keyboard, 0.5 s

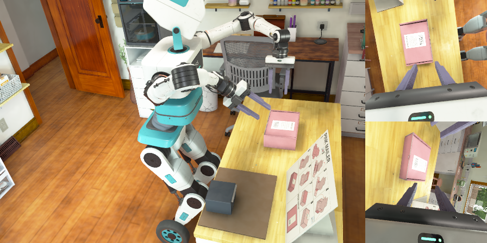R 251 865 1263, 76 65 -6, 63 -76 -18, 60. L 363 887 1458, -7 97 -23, -94 1 34, 60. Base. Camera 1846, -6 57 82, 99 11 0

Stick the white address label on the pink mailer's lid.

esc
